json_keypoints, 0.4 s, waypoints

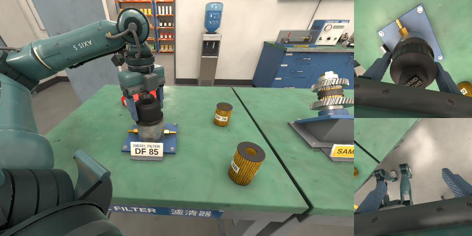R 377 -298 251, 0 0 -100, 0 -100 0, 110. L 343 313 116, 0 -1 -100, 98 -19 0, 82. Base. Head 34 36. Camera 102 48 338, 67 45 -59, 55 -83 0
{"right": {"points": [377.1, -297.9, 370.7, 377.3, -232.9, 250.7, 377.1, -362.9, 250.8]}, "left": {"points": [343.2, 314.3, 235.6, 393.7, 303.5, 115.8, 293.2, 322.9, 115.5]}, "base": [0.0, 0.0, 0.000], "head": [0.587, 0.630]}

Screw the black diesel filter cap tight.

{"right": {"points": [377.2, -297.7, 370.8, 377.4, -232.8, 250.7, 377.2, -362.8, 250.8]}, "left": {"points": [343.8, 313.2, 236.1, 383.9, 344.6, 115.8, 303.7, 279.7, 116.4]}, "base": [-0.3, 0.0, 0.000], "head": [0.584, 0.629]}
